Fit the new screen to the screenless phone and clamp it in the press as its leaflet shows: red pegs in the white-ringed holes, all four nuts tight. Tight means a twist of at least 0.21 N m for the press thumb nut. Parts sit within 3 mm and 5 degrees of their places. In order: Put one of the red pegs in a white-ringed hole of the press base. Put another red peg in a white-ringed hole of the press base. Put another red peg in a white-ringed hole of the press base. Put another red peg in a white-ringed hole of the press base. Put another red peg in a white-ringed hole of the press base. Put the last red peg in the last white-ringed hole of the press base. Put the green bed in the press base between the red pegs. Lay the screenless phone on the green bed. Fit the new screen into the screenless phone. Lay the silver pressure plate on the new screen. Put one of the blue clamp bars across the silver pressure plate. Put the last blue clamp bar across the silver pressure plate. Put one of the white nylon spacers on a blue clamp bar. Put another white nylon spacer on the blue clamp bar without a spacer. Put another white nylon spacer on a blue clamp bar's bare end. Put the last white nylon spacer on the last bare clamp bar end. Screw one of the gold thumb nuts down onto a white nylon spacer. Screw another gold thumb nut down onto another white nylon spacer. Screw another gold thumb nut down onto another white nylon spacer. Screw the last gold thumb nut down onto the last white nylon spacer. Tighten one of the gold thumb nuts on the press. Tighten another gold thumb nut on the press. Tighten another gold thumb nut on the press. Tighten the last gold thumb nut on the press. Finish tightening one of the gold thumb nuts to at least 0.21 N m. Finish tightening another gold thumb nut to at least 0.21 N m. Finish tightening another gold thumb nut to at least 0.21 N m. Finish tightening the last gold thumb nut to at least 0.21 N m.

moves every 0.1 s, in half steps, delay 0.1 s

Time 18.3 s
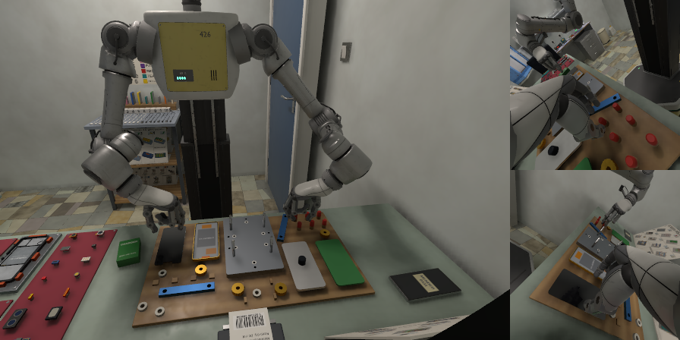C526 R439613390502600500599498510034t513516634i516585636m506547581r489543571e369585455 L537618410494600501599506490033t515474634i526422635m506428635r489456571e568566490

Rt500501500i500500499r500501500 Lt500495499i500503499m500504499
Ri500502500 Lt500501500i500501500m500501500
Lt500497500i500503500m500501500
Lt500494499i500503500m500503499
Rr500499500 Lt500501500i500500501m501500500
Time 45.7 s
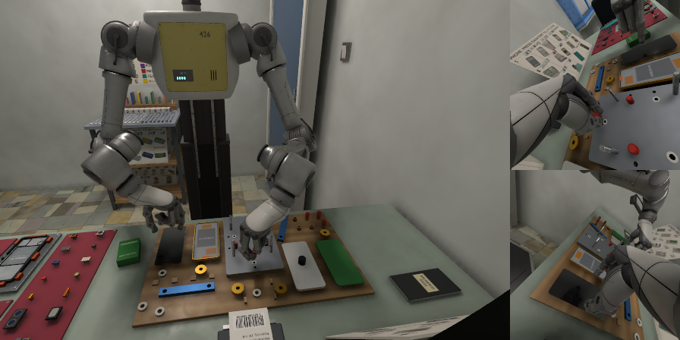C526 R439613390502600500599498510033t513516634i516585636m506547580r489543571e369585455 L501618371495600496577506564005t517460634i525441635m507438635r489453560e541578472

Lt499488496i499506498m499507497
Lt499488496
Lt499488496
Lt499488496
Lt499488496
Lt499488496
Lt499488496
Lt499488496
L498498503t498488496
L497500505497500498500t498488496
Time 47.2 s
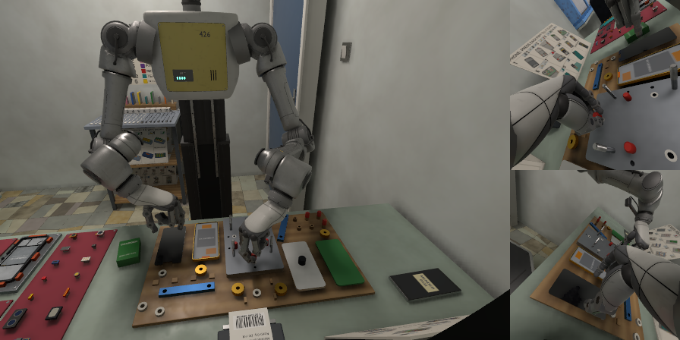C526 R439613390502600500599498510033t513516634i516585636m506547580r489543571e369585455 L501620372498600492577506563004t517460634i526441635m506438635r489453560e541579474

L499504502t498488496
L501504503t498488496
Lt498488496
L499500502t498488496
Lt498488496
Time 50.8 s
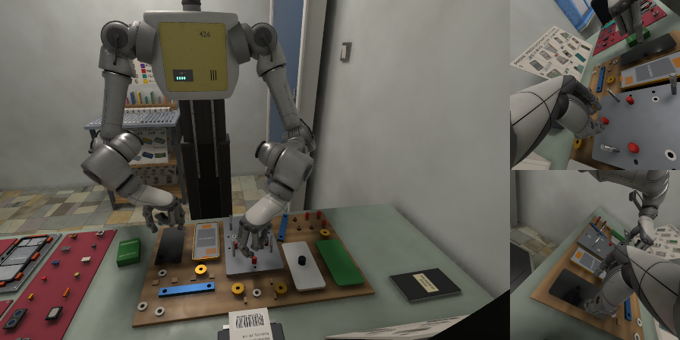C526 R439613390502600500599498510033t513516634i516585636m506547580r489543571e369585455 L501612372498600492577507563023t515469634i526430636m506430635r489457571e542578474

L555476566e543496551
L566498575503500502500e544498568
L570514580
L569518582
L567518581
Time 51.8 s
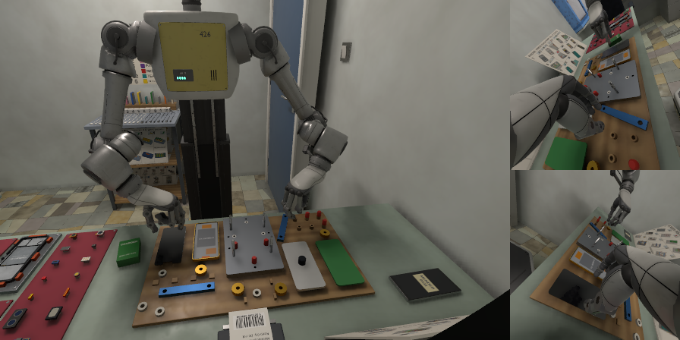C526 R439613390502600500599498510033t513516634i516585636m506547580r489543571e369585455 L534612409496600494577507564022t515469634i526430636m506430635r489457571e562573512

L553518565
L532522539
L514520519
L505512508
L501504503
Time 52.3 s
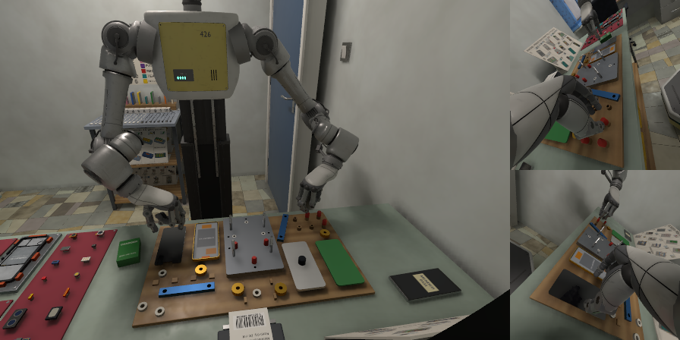C526 R439613390502600500599498510033t513516634i516585636m506547580r489543571e369585455 L545617423495600496577506563022t515469634i526430636m506430635r489457571e565568525

L499500502500500500500
hold
hold
hold
hold
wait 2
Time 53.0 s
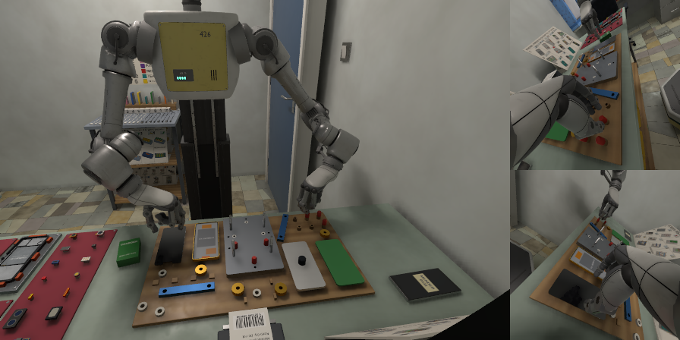C526 R439613390502600500599498510033t513516634i516585636m506547580r489543571e369585455 L546618423495600496577506563022t515469634i526430636m506430635r489457571e565568525

L497498501
L496498500
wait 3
L498506503
L496514502
L497520501
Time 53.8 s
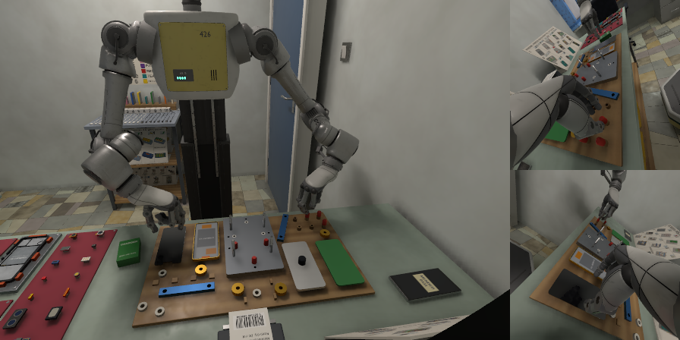C526 R439613390502600500599498510033t513516634i516585636m506547580r489543571e369585455 L545619423495600496577506563022t515469634i526430636m506430635r489457571e565569525

L497520501
L499516502
L499508502
hold
hold
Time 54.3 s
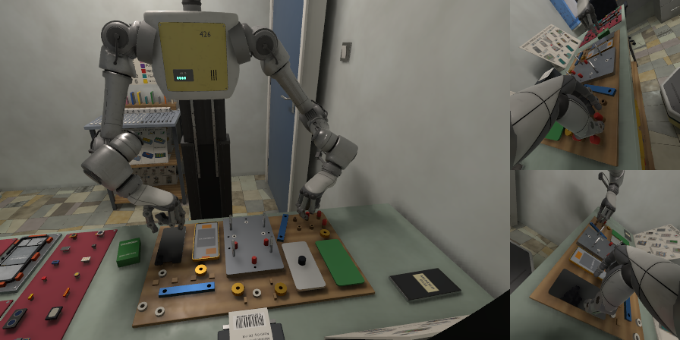C526 R439613390502600500599498510033t513516634i516585636m506547580r489543571e369585455 L545624423495600496577506563022t515469634i526430636m506430635r489457571e564570525

Lt500498500i500502500m500502500
Lt501495500i500506500m500505500
hold
Lt501495500i499506500m500505500
Lt501496500i499506500m500505500
Lt501496500i500506500m500505500
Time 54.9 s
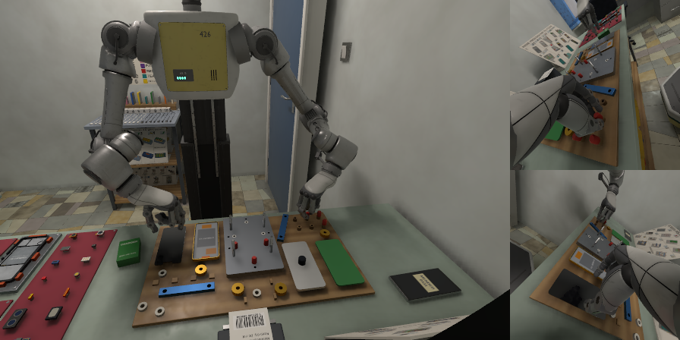C526 R439613390502600500599498510033t513516634i516585636m506547580r489543571e369585455 L545624423495600496577506563012t516464634i526436636m506435635r489457571e564570525

Lt500498500i500506500m500505500
Lt500498499i500503499m500501499
Lt501492497i499504498m500503498r500500499
Lt502486495i498505497m500504497r500500497
Lt502484495i498507497m500506497
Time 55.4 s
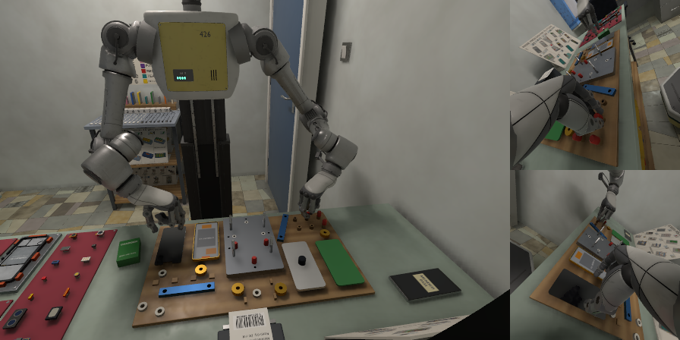C526 R439613390502600500599498510033t513516634i516585636m506547580r489543571e369585455 L545624423495600496577506563007t516462634i526440636m507439635r489457571e564570525

L496496502t501486495r500500497
L496492502t501487496r500500497
L497476501t501487496r500500497
L497458501t501487496r500500497
L494436498t501487496r500499497e514490497
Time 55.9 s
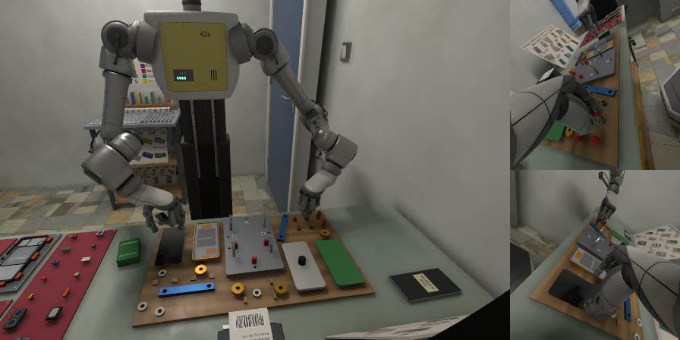C526 R439613390502600500599498510033t513516634i516585636m506547580r489543571e369585455 L545622423495600496577506563005t517461634i526440636m507439635r489457566e564569525

L486424496t501487495r500499497
L456436484t501487495r500499497
L425458469t501487495
L405476459t501487496i498508497r500499498e469534445
L399486457t501487496e459540438
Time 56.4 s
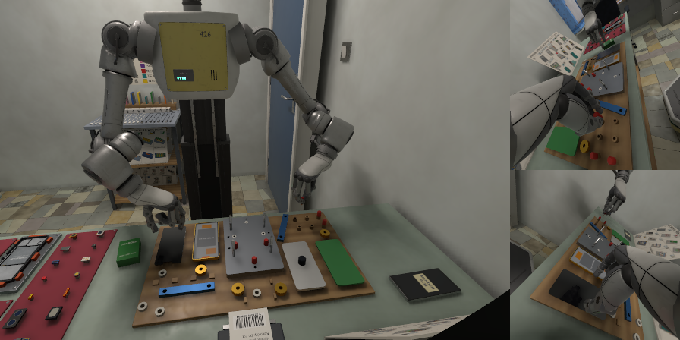C526 R439613390502600500599498510033t513516634i516585636m506547580r489543571e369585455 L537607419496600496577506563005t517460634i526440636m507439635r489455562e566569521

L399490457t501487496r500498499e454538438
L399488457t501487496e452534434
L399488457t501487496e448530433
L398488459t501487496e446528432
L399488457t501487496e443526433
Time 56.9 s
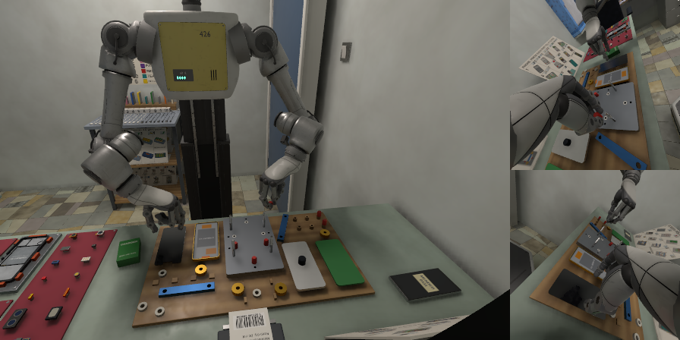C526 R439613390502600500599498510033t513516634i516585636m506547580r489543571e369585455 L510604407496600497577506563005t517460634i526440636m507439635r489453560e554578504

L403492459t501487495e442522435
L417510466t501487495e445518453
L436532474t501487495
L462552485t501487496
L485562498t501487496
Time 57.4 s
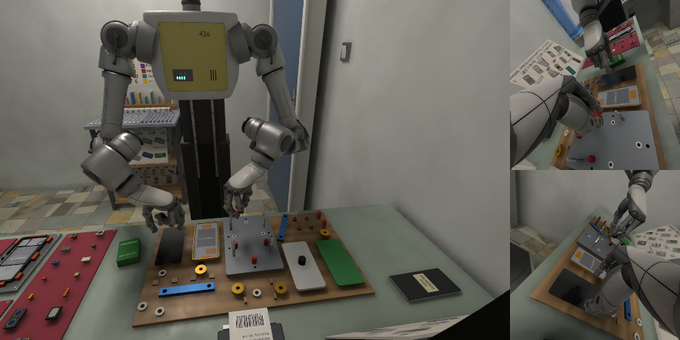C526 R439613390502600500599498510033t513516634i516585636m506547580r489543571e369585455 L487606397496600497577505563005t517460634i526440636m507439635r489453560e539584490

L500558504t501487496
L502544504t501487496
L502528501t501487496
L501514503t501487496
L501504503t501487496
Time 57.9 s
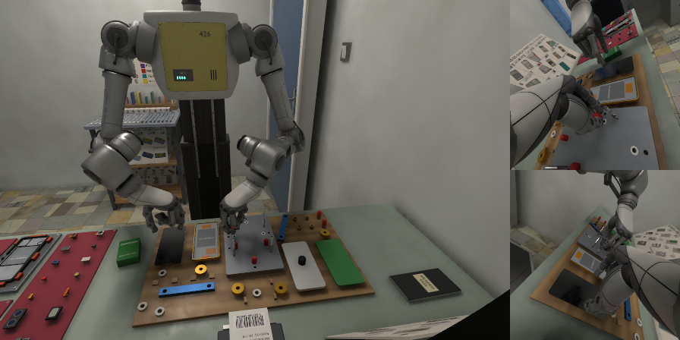C526 R439613390502600500599498510033t513516634i516585636m506547580r489543571e369585455 L486619396495600496577506563005t517460634i526440636m507439635r489453560e536585493

Lt501487496
Lt501487495
Lt501487495
Lt501487496
Lt501487496
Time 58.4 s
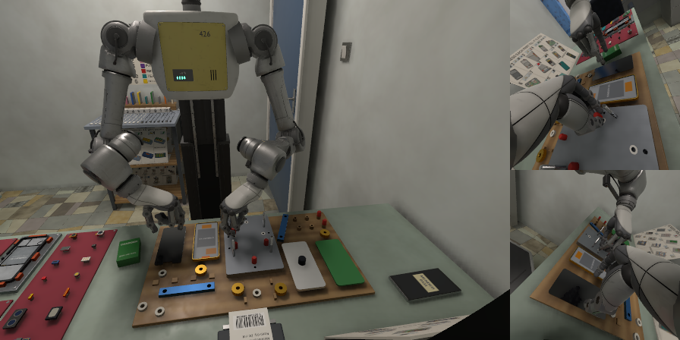C526 R439613390502600500599498510033t513516634i516585636m506547580r489543571e369585455 L486619396495600496577506563005t517460634i526440636m507439635r489453560e536585493

Lt501487496
Lt501487496
Lt501487496
Lt501487496
Lt501487496
L501498503t501487496
Lt501487496
Lt501487495
Lt501487495
Lt501487496
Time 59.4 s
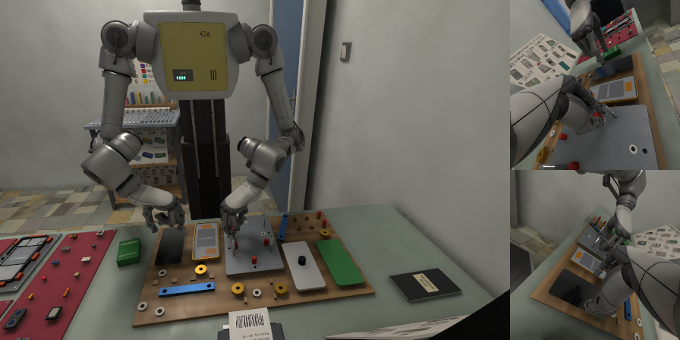C526 R439613390502600500599498510033t513516634i516585636m506547580r489543571e369585455 L486619396495600496577506563005t517460634i526440636m507439635r489453560e536585493

L501500503t501487496
L501500503498500499500t501487496
L501500503t501487496
L501500503497500501500t501487496
L501502503t501487496
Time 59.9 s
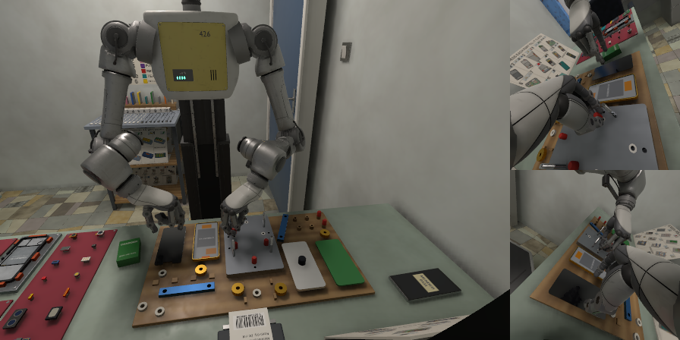C526 R439613390502600500599498510033t513516634i516585636m506547580r489543571e369585455 L486620397496600496577506563005t517460634i526440636m507439635r489453560e537585494

L499504502t501487496
L499504502t501487496
L499504502t501487496
L499504502t501487496
Lt501487495
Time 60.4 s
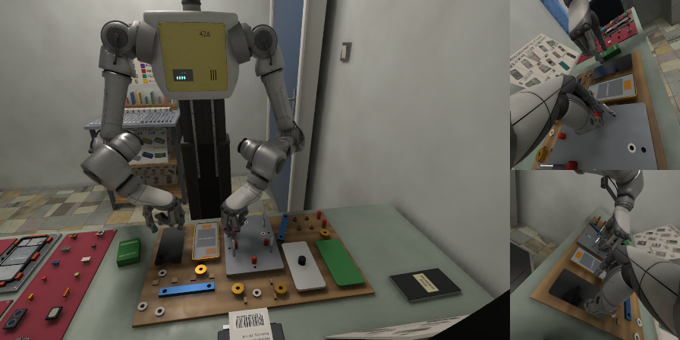C526 R439613390502600500599498510033t513516634i516585636m506547580r489543571e369585455 L486621397495600495577507563005t517460634i526440636m507439635r489453560e536586494

Lt501487495
Lt501487496
Lt501487496
L501500503t501487496
L502504501t501487496
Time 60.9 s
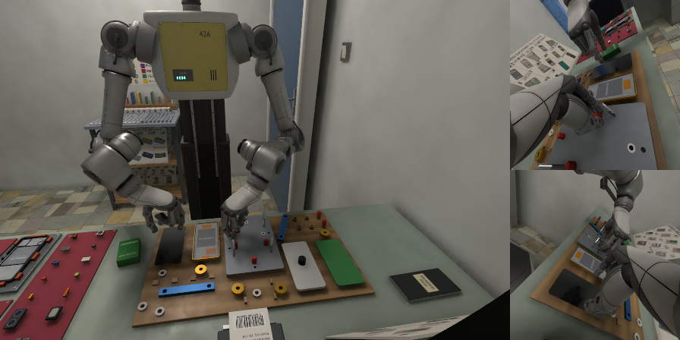C526 R439613390502600500599498510033t513516634i516585636m506547580r489543571e369585455 L486621397495600495577507563005t517460634i526440636m507439635r489453560e536586494

L500506500t501487496
L499504502t501487496
L499502502t500493498i499504499m500503499
Lt500500499i500500501m500501500
Lt500501500i500499500m500499500
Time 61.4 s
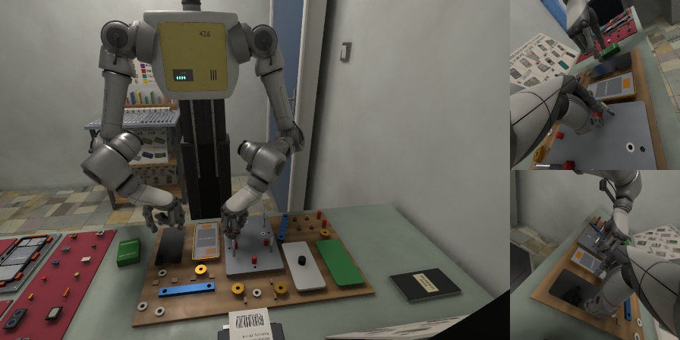C526 R439613390502600500599498510033t513516634i516585636m506547580r489543571e369585455 L486623397495600495577507563005t517461634i526440636m507439635r489453560e536586495

hold
Lt500501500i500499499m500499499
Li500499500m500498500
Lt499504500i500494500m500494500
Lt499506500i500491500m500492500r500502505
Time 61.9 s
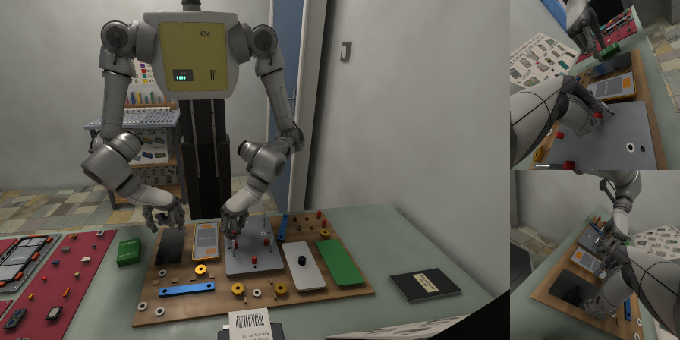C526 R439613390502600500599498510033t513516634i516585636m506547580r489543571e369585455 L486623397495600495577507563009t516463634i526438636m507437635r489453560e536586495

Lt499505500i500493500m500494500
Lr500501506
Lr500501506
Lr500501505
L501486503r500501504
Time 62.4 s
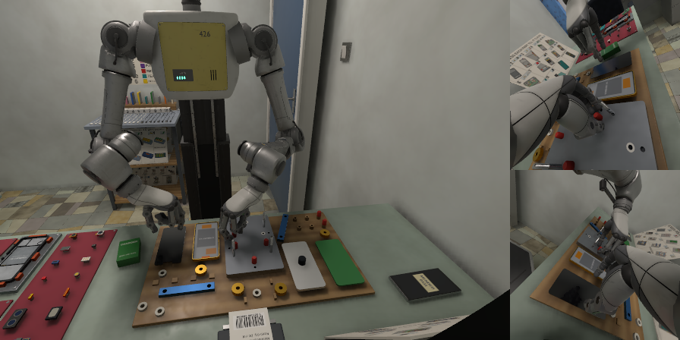C526 R439613390502600500599498510033t513516634i516585636m506547580r489543571e369585455 L486623397495600495577507563023t515469634i526430636m507430635r489455567e536586495

L501464503
L502440501e505496484
L506420502e510494478
L528426508
L563454516
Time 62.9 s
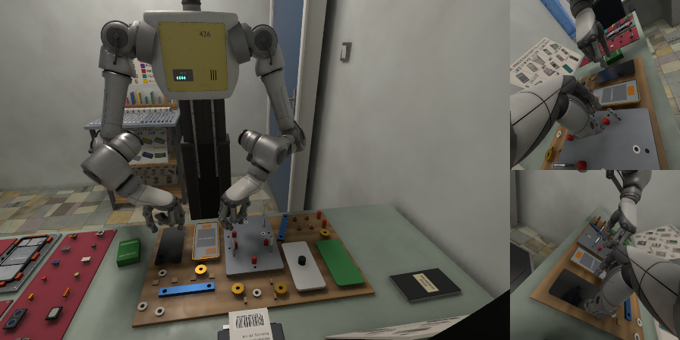C526 R439613390502600500599498510033t513516634i516585636m506547580r489543571e369585455 L487611397495600494577507563023t515469634i526430636m507430635r489456571e538585492

L592482523
L606504527
L609514527502500501500e557474544
L609516527e551474542
L606516527e551470539
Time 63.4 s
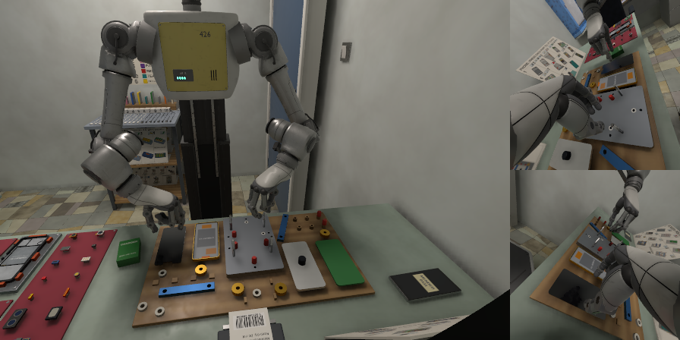C526 R439613390502600500599498510033t513516634i516585636m506547580r489543571e369585455 L510607402495600495577507563023t515469634i526430636m507430635r489456571e553579501

L606516527501500498500e549466538
L606518527e545466533
L607516526e543466530
L607516526e539468525
L604516526e535468520
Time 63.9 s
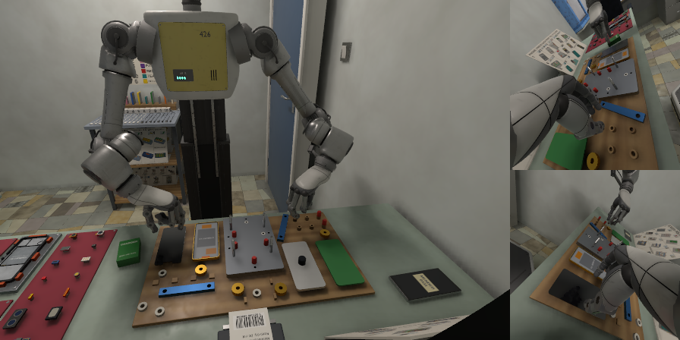C526 R439613390502600500599498510033t513516634i516585636m506547580r489543571e369585455 L538612409495600495577507563023t515469634i526430636m507430635r489456571e565570511

L585518523e525476513
L554520516
L523520508503500499500
L510512504
hold
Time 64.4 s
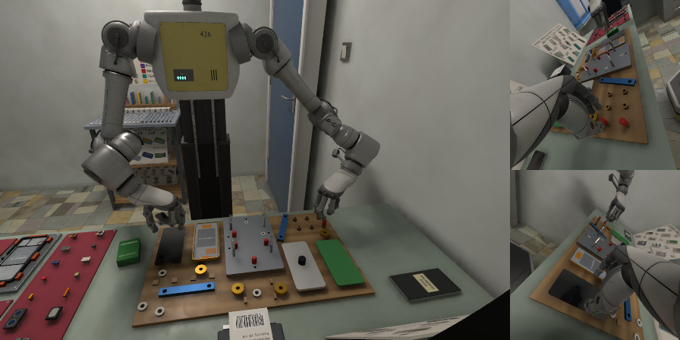C526 R439613390502600500599498510033t513516634i516585636m506547580r489543571e369585455 L557617414495600496577507563023t515469634i526430636m507430635r489456571e571565515

L499500502
hold
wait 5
L496496502
hold
hold
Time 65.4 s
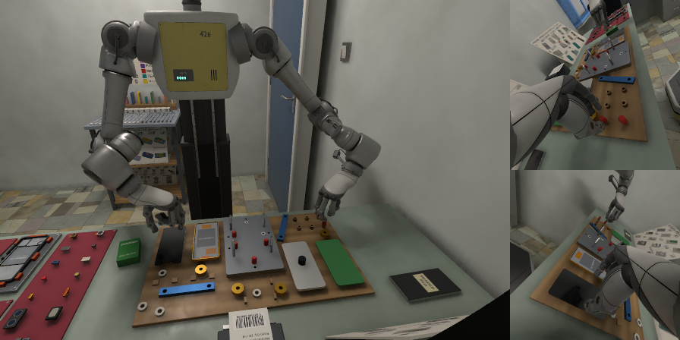C526 R439613390502600500599498510033t513516634i516585636m506547580r489543571e369585455 L558618414495600496577506563023t515469634i526430636m507430635r489456571e571565515

hold
L497506501
L497516501
L497520501
L497518501
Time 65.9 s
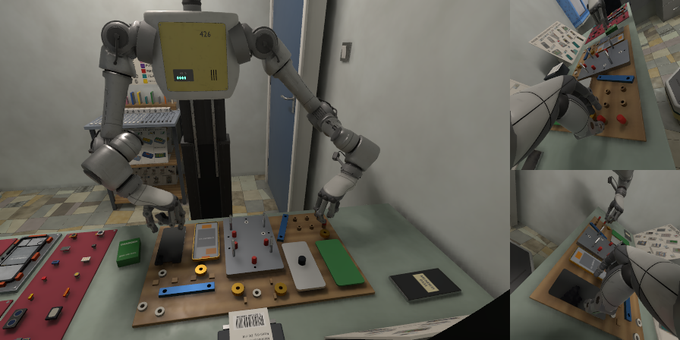C526 R439613390502600500599498510033t513516634i516585636m506547580r489543571e369585455 L558621414495600497577506563023t515469634i526430636m507430635r489456571e570566515

L497514501
L499508502
hold
hold
Lt500499500i500503499m500501500
Lt501496500i500506499m500504500
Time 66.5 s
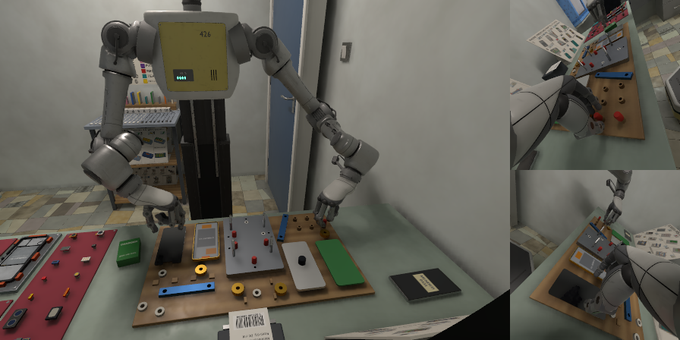C526 R439613390502600500599498510033t513516634i516585636m506547580r489543571e369585455 L558624414495600496577506563023t515469634i526430636m507430635r489456571e569567514

Li500506500
Lt501496500m500504500
Lt501496500i499504500m500505500
Li499505500
Lt501497500i500505500m500505500
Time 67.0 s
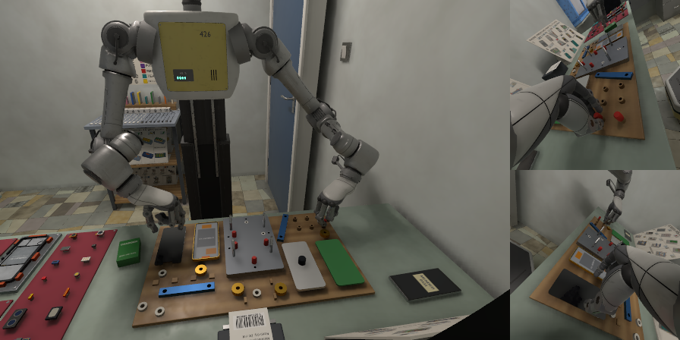C526 R439613390502600500599498510033t513516634i516585636m506547580r489543571e369585455 L558624414495600496577506563010t516463634i526438635m507436635r489456571e569567514

Lt500501500i500505500m500505500
Lt500499500i500501500m500501500
Lt501493498i499503498m500502498r500500499
Lt501487496i499504498m499503498r500500497
Lt502485495i498506497m499505497
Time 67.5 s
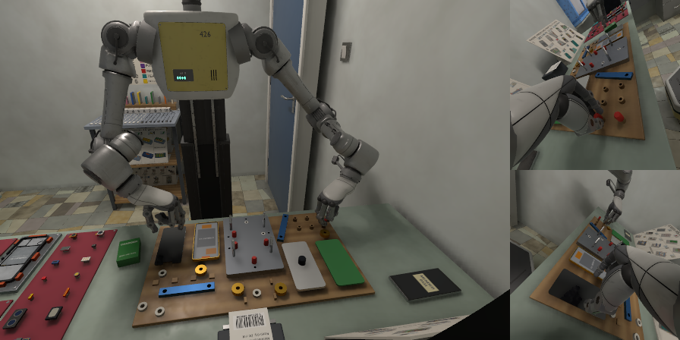C526 R439613390502600500599498510033t513516634i516585636m506547580r489543571e369585455 L558623414495600496577506563007t516462634i526441635m507439635r489456571e569567514

Lt501487496r500500497
L497496501t501488496i498507497m500507497r500500497
L496492502t501488496r500500497
L490482501t501488496r500500497
L478472500t500488496i499507498m500506497r500499497
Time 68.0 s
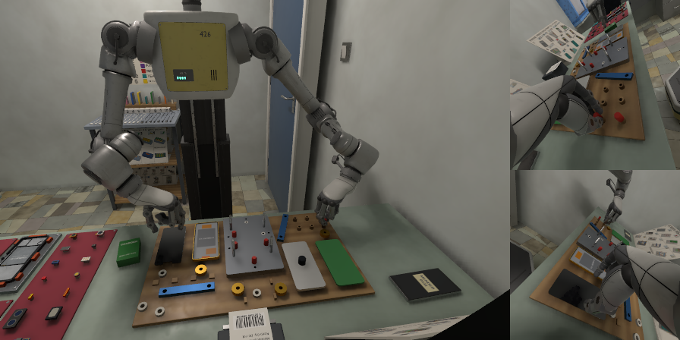C526 R439613390502600500599498510033t513516634i516585636m506547580r489543571e369585455 L557623414495600496577506563005t517460634i525441635m506439635r489456566e569567515

L448468503t500488496r500499497
L418470502t500488496r500499497
L402470501t500488496e468526501
L397468501t500488496r500499498
L395468502t500488496
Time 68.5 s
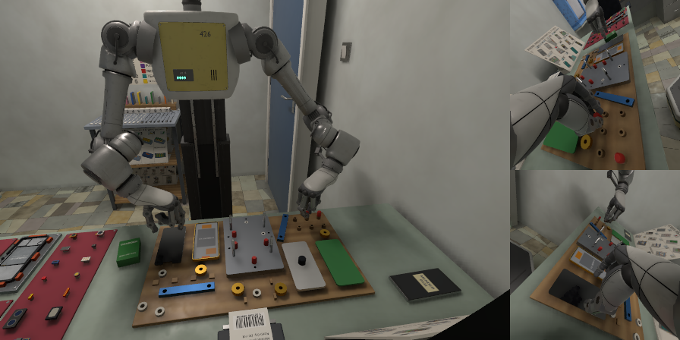C526 R439613390502600500599498510033t513516634i516585636m506547580r489543571e369585455 L540615414495600496577506563004t517461634i526441635m507439635r489455561e566569516

L395468502t500488496r499499499
L397468501t500488496e458532480
L395468502t500488496r500499500
L395468502t500488496
L397472501t500488496
